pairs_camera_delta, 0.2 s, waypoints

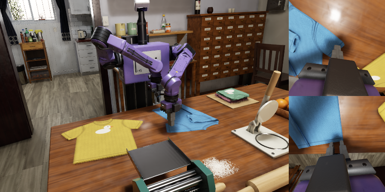R 74 30 1225, 5 94 35, -85 22 -48, 20. L 133 134 1002, 5 93 36, -85 22 -47, 0. Base. Camera 531, -5 -93 -35

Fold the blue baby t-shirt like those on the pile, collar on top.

R: position x=+0 y=+0 z=+0 | L: position x=-1 y=+0 z=-1 rotation rx=-0.2 ry=+0.0 rz=+0.0
